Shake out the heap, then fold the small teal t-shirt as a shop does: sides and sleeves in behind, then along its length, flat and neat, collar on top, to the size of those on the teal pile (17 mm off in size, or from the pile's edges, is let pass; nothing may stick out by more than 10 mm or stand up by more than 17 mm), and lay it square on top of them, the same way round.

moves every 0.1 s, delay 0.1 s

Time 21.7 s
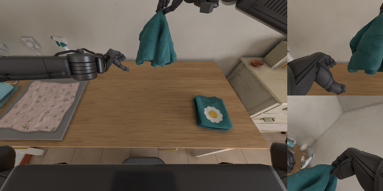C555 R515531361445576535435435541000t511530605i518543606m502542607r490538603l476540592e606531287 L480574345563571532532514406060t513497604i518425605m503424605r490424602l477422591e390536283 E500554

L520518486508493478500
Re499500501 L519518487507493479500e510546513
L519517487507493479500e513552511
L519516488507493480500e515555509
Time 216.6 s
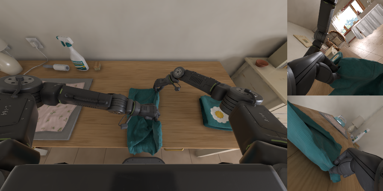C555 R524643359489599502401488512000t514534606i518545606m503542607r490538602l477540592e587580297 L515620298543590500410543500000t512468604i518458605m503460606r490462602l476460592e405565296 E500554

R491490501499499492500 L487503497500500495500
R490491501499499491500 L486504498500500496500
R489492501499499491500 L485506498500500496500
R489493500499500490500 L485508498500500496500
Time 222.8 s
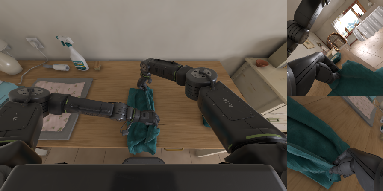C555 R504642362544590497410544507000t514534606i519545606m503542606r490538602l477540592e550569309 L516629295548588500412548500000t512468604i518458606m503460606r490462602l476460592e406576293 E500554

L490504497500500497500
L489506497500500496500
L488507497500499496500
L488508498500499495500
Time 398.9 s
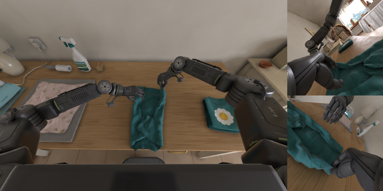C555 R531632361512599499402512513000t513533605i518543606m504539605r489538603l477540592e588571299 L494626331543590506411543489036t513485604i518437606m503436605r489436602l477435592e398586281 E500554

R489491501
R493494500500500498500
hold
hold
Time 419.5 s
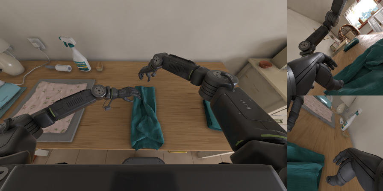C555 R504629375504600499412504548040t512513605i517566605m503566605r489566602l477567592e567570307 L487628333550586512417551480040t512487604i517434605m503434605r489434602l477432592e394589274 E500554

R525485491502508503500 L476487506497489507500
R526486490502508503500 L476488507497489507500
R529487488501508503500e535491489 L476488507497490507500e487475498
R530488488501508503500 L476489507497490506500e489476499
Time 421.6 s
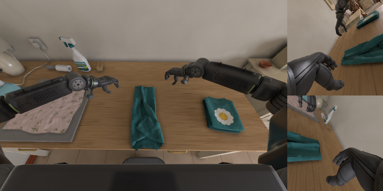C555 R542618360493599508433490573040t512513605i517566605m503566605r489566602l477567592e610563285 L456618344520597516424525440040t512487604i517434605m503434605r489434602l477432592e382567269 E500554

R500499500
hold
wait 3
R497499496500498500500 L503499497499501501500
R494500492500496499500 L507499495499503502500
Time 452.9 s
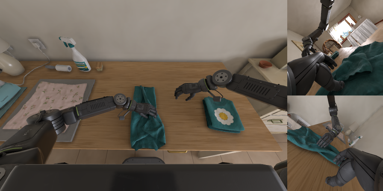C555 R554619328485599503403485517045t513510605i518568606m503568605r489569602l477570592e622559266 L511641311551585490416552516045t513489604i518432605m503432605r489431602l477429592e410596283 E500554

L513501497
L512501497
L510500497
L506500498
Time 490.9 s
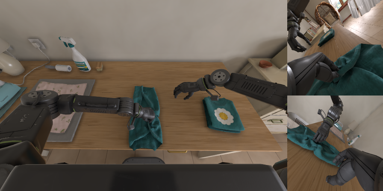C555 R552620331486599503403486521037t513514605i518564606m503564605r489565602l477566592e621559269 L508640304506600501402506483000t510463603i519459605m503457606r489462603l477460591e410581294 E500554

R477503519500511498500t500509498i500495499m500498499r500498500e486498524 L499494497500500497500
R474505521500513498500t500502500i500498500m500499500e484496526 L498494497500500497500
R472506522500513498500t500506499i500496499m500498500 L498494497500500497500
R470507522500514497500t500498500i500501500m500500501 L499494496501500497500
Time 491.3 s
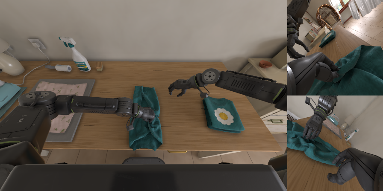C555 R545621337489599503406488533028t513520604i518560605m503561605r489561602l477563592e617559276 L508639303509600502402509483000t510463603i519459605m503457606r489462603l477460591e409581293 E500554

R468508522499514497500t500498500 L499493496501500497500
R467508522499514497500 L499492495501501496500
R466510522499513497500 L499492495500500496500
R466511521499513497500 L499493495500500496500
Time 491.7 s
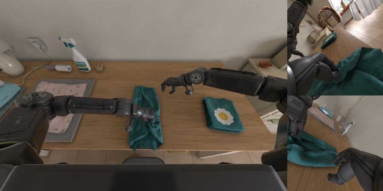C555 R536624344492600503412491546029t513519604i518560605m503561606r489561602l477563592e610558286 L508637302511599502402512483000t510463603i519459605m503457606r489462603l477460591e407581292 E500554

R467512520499512497500 L500493495500500497500
R468513518499511497500 L500493495501500497500
R470513516499510497500 L500493495501500497500
R472513514499509498500e469507520 L500494495
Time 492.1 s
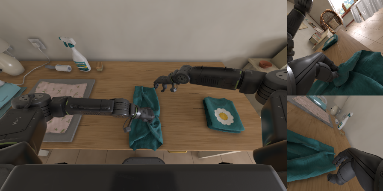C555 R524628352496600502420496559030t513519604i518561605m503561606r489561602l477563592e600559295 L508634301516599503403516484000t510463603i519459605m503457606r489462603l477460591e406581291 E500554

R474512513499509498500 L500494495500500498500
R478511511499507498500 L501495495500500498500
R481509508499506498500 L501496496
R488506505
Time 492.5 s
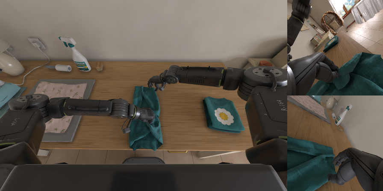C555 R516632356499600500425499566030t513519604i518561605m503561606r489561602l477563592e590561301 L508632300518598503403518484000t510463603i519459605m503457606r489462603l477460591e405581290 E500554

hold
hold
hold
hold
hold
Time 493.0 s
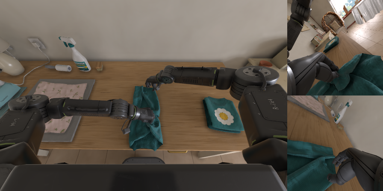C555 R512634358500600500428500570030t513519604i518561605m503561606r489561602l477563592e586562303 L509632299519598503403519484000t510463603i519459605m503457606r489462603l477460591e404581290 E500554

hold
hold
L501500498
hold
hold
L500499499
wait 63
R498500499500502500500m500499499r500499500l500499500
R496500500500504500500t500505499i500498499m500498499
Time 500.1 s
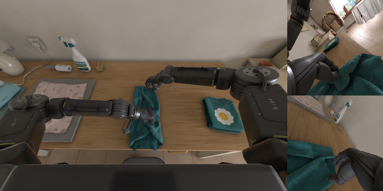C555 R513634359500600500428500570030t513518604i518561605m503561606r489561602l477563592e586562303 L509632299519598503403519484000t510463603i519459605m503457606r489462603l477460591e404581290 E500554

R495501500500506500500t500501500i500499500m500499500r500499500
R494501501500507500500t500504500i500499500m500499500
R494502501500508500500t501509499i500496500m500497500
R493503501500509499500t500498500i500500501m500500501
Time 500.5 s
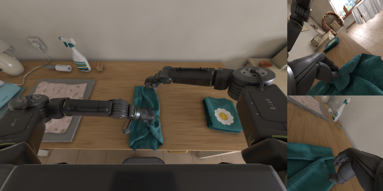C555 R511634359500600499433500574025t513522604i518559605m503559605r489560602l477562592e585563303 L509632299519598503403519484000t510463603i519459605m503457606r489462603l477460591e405581290 E500554

R493505500500510499500t499495501m500501501
R492505500499511499500t499494501i500502500m500501500
R493506501499512500500
R494506501499512500500
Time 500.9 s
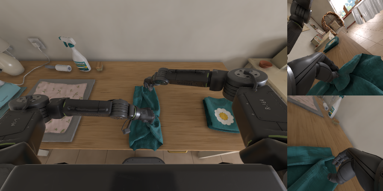C555 R509636359501600499441501580027t513520604i518559606m503559606r489560602l477562592e582565304 L509632299519598503403519484000t510463603i519459605m503457606r489462603l477460591e405581290 E500554

R494507500500512499500
R495507500500512499500
R495508499500512499500
R496508499499512500500e489506502
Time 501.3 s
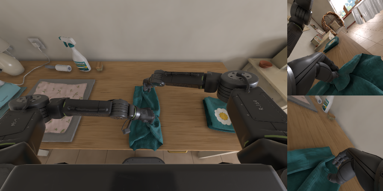C555 R507639360501600498454503589027t512519604i518559605m503559605r489560602l477562592e579568304 L509632299519598503403519484000t510463603i519459605m503457606r489462603l477460591e405581290 E500554

R497508499499511500500
R497509498499510500500
R498510498499509499500
R499511498499508499500
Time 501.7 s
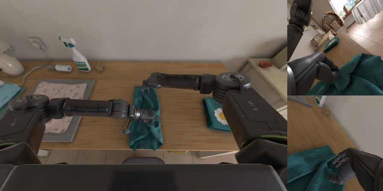C555 R505642360501600496466504594027t512519604i518559605m503559605r489560602l477562592e576570305 L509632299519598503403519484000t510463603i519459605m503457606r489462603l477460591e405581290 E500554

R500512498
R500513497
R500510497
hold
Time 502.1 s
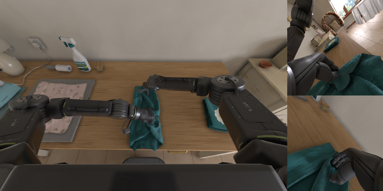C555 R505646359501600495471505596027t512519604i518559605m503559605r489560602l477562592e574573305 L509632299519598503403519484000t510463603i519459605m503457606r489462603l477460591e405581290 E500554

hold
hold
Rm500501500
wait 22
Rm500500501
hold
hold
Rm500501500
hold
hold
hold
hold
hold
hold
hold
hold
hold
hold
Rm500501500
hold
Rt500504500i500497500m500496500r500496500l500496500
R500500499501500500500t500505500i500496500m500495500r500495500l500495500
R500501499502500501500i500496500m500495500r500495500l500495500
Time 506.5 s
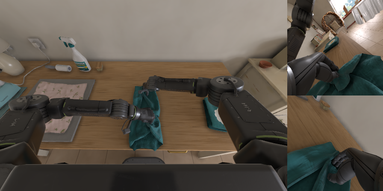C555 R505647359502600495471505596026t512520604i518559605m503559605r489559602l477561592e573574305 L509632299519598503403519484000t510463603i519459605m503457606r489462603l477460591e405581290 E500554

R501501499503500501500t500504500i500496500m500495500r500495500l500495500
R501501500503500501500t500504500i500496500m500495500r500495500l500495500
R501501500503500501500t500505500i500496500m500495500r500495500l500495500
R500501501t500505500i500495500m500495500r500495500l500495500
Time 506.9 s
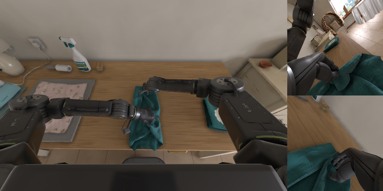C555 R505647359501600498471503596017t512524605i518554605m503553605r489553602l477555592e574575304 L509632299519598503403519484000t510463603i519459605m503457606r489462603l477460591e405581290 E500554

R500501502t500506500i500495500m500495500r500495500l500495500
R499501504501500500500t500507500i500495500m500494500r500495500l500495500
R499501506t500508499i500494500m500494500r500495500l500495500
R498502507t500503499i500494500m500494500r500495500l500495500
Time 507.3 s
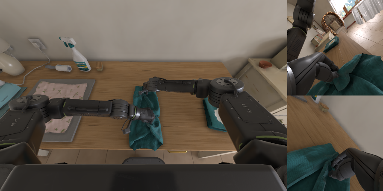C554 R505647360500600500471500596010t512526606i518549606m503548606r489547602l477548592e574575304 L509632299519598503403519484000t510463603i519459605m503457606r489462603l477460591e405581290 E500554

Ri500493499m500493499r500495500l500494500
Ri500493498m500494499r500495500
Rt501509498i500497499m500498499
Rt502524492i499492497m501496497
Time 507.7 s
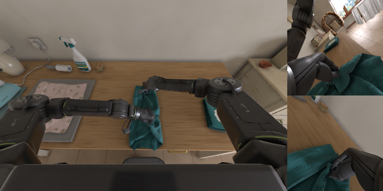C554 R504647362500600500471500596004t512525606i518542605m503541606r489540602l476541592e572575305 L509632299519598503403519484000t510463603i519459605m503457606r489462603l477460591e405581290 E500554

Rt504536484i498487493m501492495
R500501500t505538479i498482490m501490494
hold
Rm502490494
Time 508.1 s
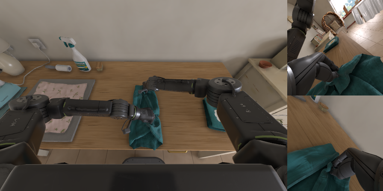C554 R504647362500600500471500596000t512534604i518542605m502540605r489538602l476540592e572575305 L509632299519598503403519484000t510463603i519459605m503457606r489462603l477460591e405581290 E500554

hold
hold
Ri498480489
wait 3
R501498500
R502496500
R503493501
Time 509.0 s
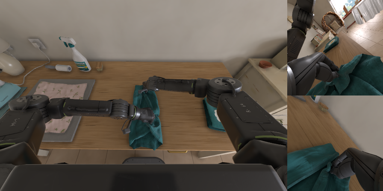C555 R505647363500600500471500596000t512535604i518543605m503541605r489538602l476540592e573575305 L509632299519598503403519484000t510463603i519459605m503457606r489462603l477460591e405581290 E500554

R503490501
R504488501
R504488500
R504490500e503491502
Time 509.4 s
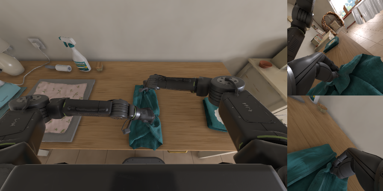C555 R506644363500600500471500596000t512535604i518543605m503541605r489538602l476540592e574574305 L509632299519598503403519484000t510463603i519459605m503457606r489462603l477460591e405581289 E500554

R503491501
hold
hold
hold
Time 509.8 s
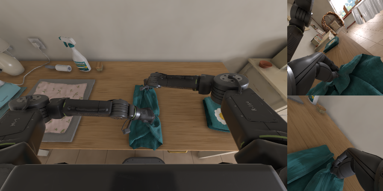C555 R506642363500600500471500596000t512535604i518543605m503541605r489538602l476540592e575571305 L509632299519598503403519484000t510463603i519459605m503457606r489462603l477460591e405581290 E500554

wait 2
R502496500 L502497498500501500500
R504493502500501500500 L504494497e504494506
R507490504 L506491495500502501500
R509489505500502501500 L507489495500502502500
